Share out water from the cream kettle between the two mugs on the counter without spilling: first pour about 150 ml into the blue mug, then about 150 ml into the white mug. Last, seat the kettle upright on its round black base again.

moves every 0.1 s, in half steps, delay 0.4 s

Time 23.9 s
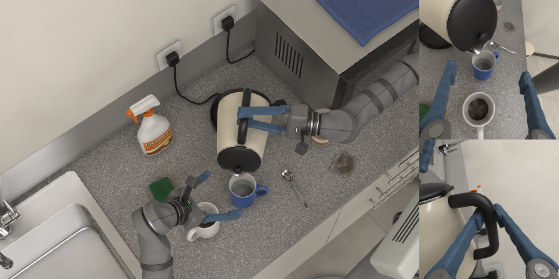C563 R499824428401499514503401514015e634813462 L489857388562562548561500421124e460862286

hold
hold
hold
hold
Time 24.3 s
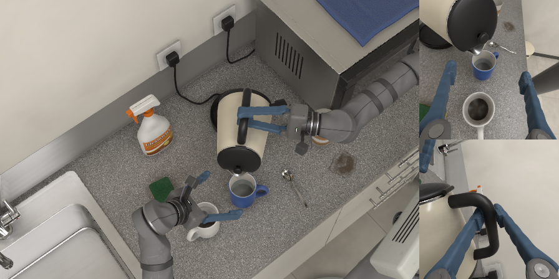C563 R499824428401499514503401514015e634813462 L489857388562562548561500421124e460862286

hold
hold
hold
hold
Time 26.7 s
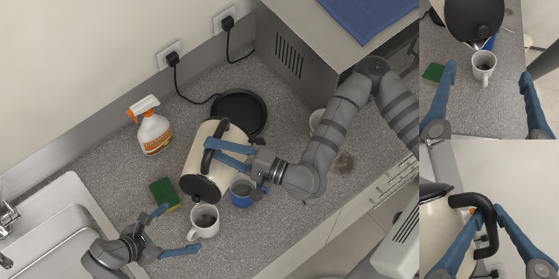C563 R479819405408499539507401514015e585813449 L462857365562562548561500421124e459851267

hold
hold
R500496500503502499500
hold
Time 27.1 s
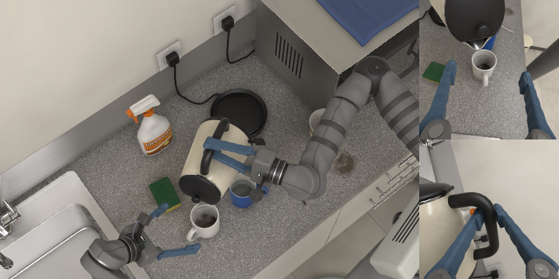C563 R479819405408499539507401514015e585813449 L461857365562562548561500421124e459851267

hold
hold
hold
hold
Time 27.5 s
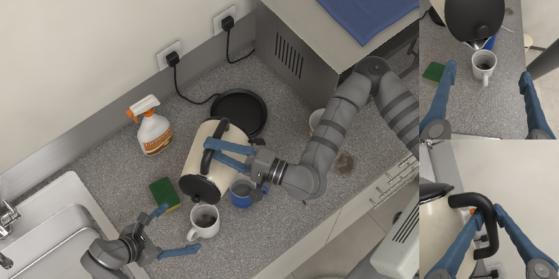C563 R479819405408499540507401514015e585813449 L462857365562562548561500421124e459851267

hold
hold
hold
hold
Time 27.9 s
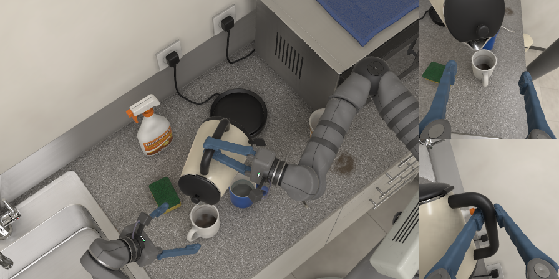C563 R479819405408499540507401514015e585813448 L462857365562562548561500421124e459851267

hold
hold
R496494487513496493500
R493494474520494488500
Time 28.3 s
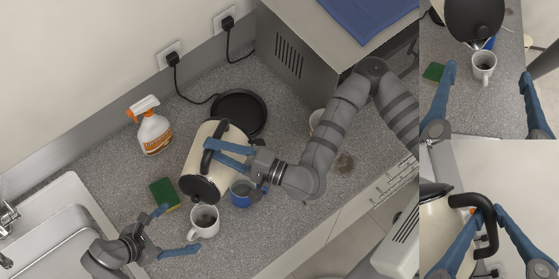C563 R479819405408499540507401514015e585813449 L462857365562562548561500421124e459851267

R491498473521492486500
R493504478515492488500
R497510489510492489500
R497510492507492490500
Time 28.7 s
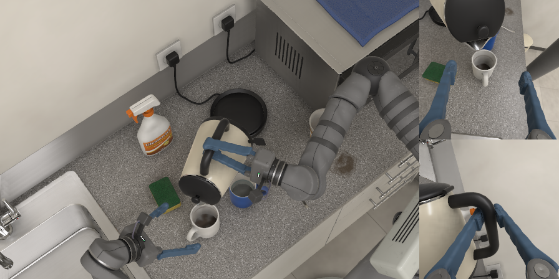C563 R478819404408500539504401510015e584811448 L462857365562562548561500421124e459851267

R498506495507494490500
hold
R499496497509500496500
R500494496508500497500
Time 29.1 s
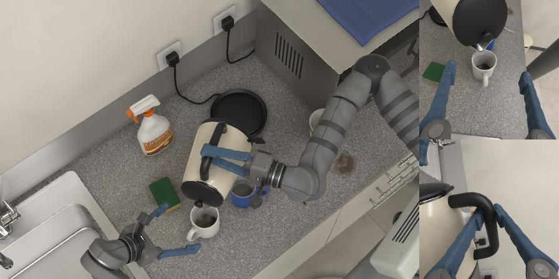C563 R477821401406504534498400505015e584808447 L462857365562562548561500421124e459851267

R498494495
R498494495
R500494496508500497500
R500494496
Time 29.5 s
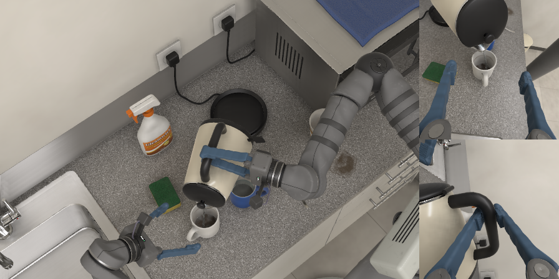C563 R477822400406506533495400503015e585806447 L462857365562562548561500421124e459851267

hold
hold
hold
hold
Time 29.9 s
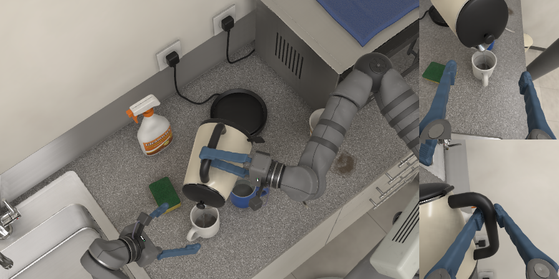C563 R477821400406505533495400502015e584806447 L462857365562562548561500421124e459851267

hold
hold
hold
R501496498
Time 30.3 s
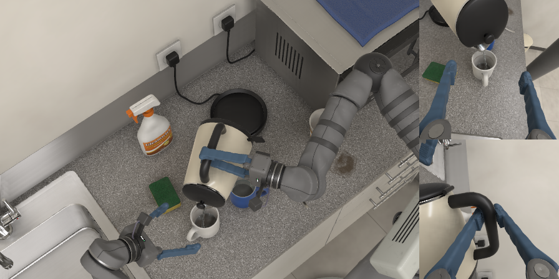C563 R477821400406505533495400501015e584805447 L462857365562562548561500421124e459851267

R499494493508500497500
R497492485513500496500
R495490484513500496500
R497492485513500498500
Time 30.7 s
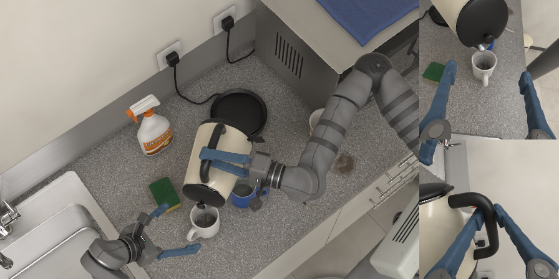C563 R477821399406506533495400501015e584805447 L462857365562562548561500421124e459851267

R497492489510500498500
R498494490511500497500
hold
hold
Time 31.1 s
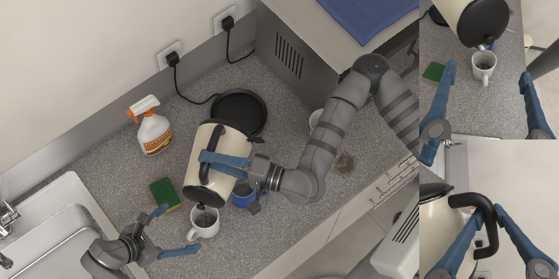C563 R476820397406505534493400497015e582804445 L462857365562562548561500421124e459851267

hold
hold
R501496498
hold
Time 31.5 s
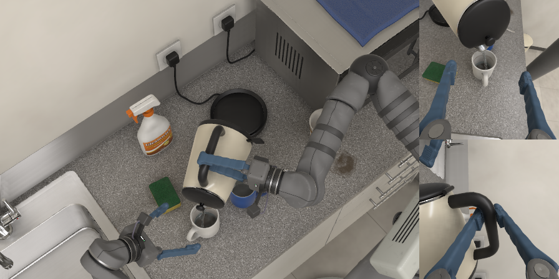C563 R476820396406505534492400495015e581803444 L462857365562562548561500421124e459851267

hold
hold
R498494495508500497500
R497494489511500497500
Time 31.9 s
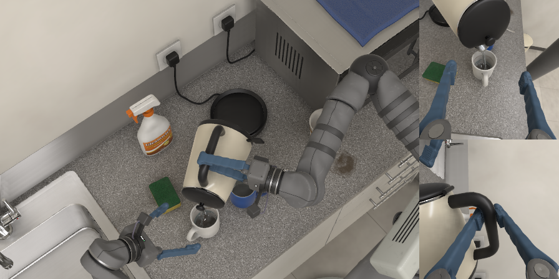C563 R476820396406505534492400494015e581803444 L462857365562562548561500421124e459851267

R495492488511500497500
R497494489511500497500
R498494490
R498496490511500497500
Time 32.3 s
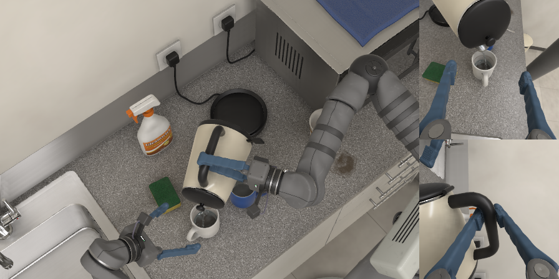C563 R475820395406505534492401493015e580802443 L462857365562562548561500421124e459851267

R497496492
hold
R504498509500498500500
R510502521492498503500
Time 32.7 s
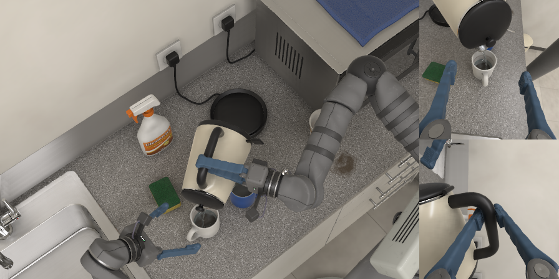C563 R475820393406505534491401490015e579801442 L462857365562562548561500421124e459851267

R512506533487500504500
R513506536484502505500
R509504525
hold
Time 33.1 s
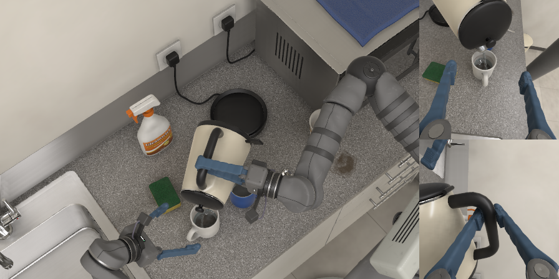C563 R475820394406505533492401492015e580802443 L462857365562562548561500421124e459851267

R503498504
hold
hold
hold
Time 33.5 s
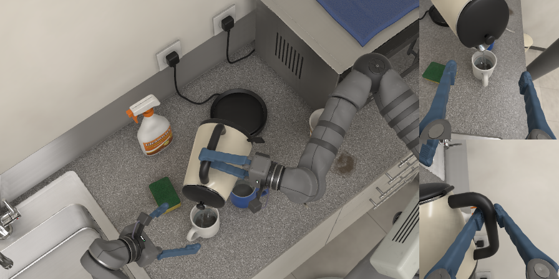C563 R477821399406505533495400501015e583805446 L462857365562562548561500421124e459851267

hold
hold
hold
hold
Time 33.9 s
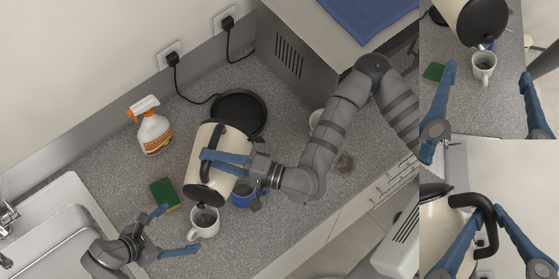C563 R477821399406505534494400501015e583805446 L462857365562562548561500421124e459851267

hold
hold
hold
hold
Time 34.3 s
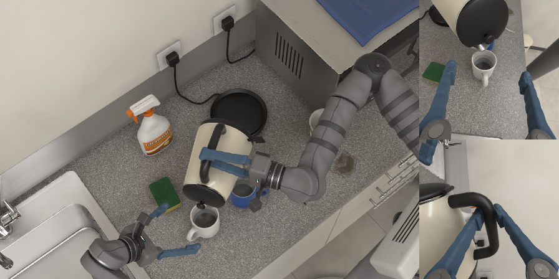C563 R477821399406505534494400501015e583805446 L462857365562562548561500421124e459851267

hold
hold
hold
hold
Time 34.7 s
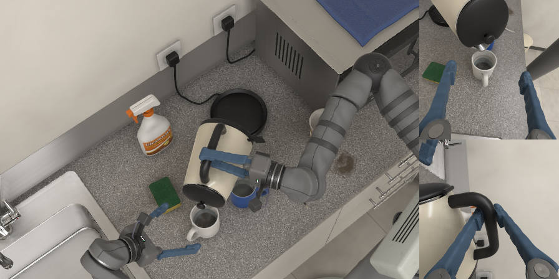C563 R477821399406505534494400501015e583805446 L462857365562562548561500421124e459851267

hold
hold
hold
hold
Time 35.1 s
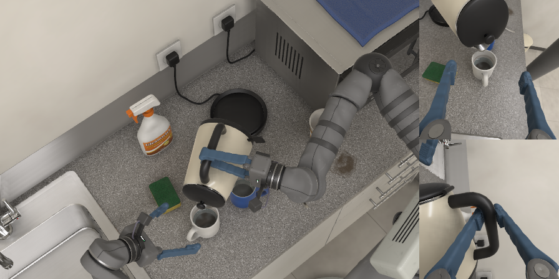C563 R477821399406505534494400501015e583805446 L462857365562562548561500421124e459851267

hold
hold
hold
hold
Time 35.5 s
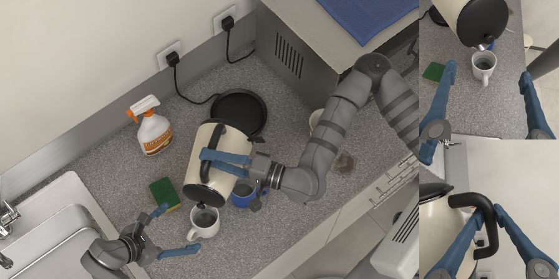C563 R477821399406505534494400501015e583805446 L462857365562562548561500421124e459851267

hold
hold
hold
hold
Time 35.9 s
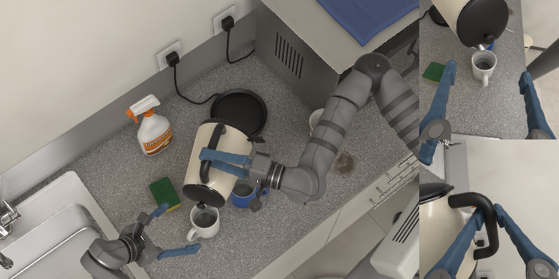C563 R477821399406505534494400501015e583805446 L462857365562562548561500421124e459851267

hold
hold
hold
hold
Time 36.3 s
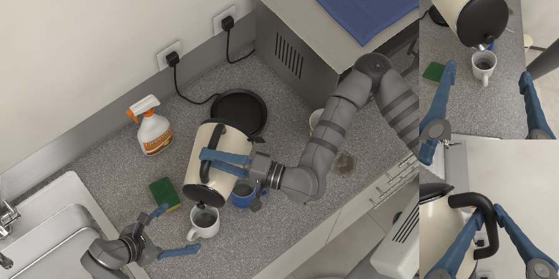C563 R477821399406505534494400501015e583805446 L462857365562562548561500421124e459851267

hold
hold
hold
hold
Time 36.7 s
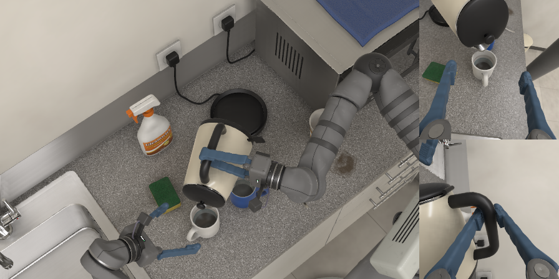C563 R477821399406505534494400501015e583805446 L462857365562562548561500421124e459851267

hold
hold
hold
hold
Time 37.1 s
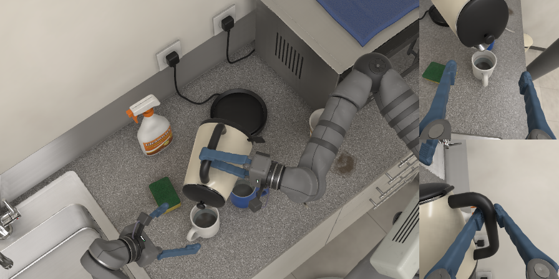C563 R477821399406505534494400501015e583805446 L462857365562562548561500421124e459851267

hold
hold
hold
hold
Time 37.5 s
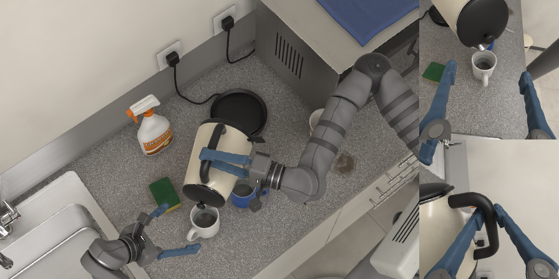C563 R477821399406505534494400501015e583805446 L462857365562562548561500421124e459851267

hold
hold
hold
hold
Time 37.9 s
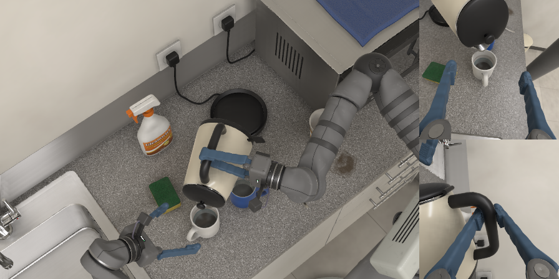C563 R477821399406505534494400501015e583805446 L462857365562562548561500421124e459851267

hold
hold
hold
hold
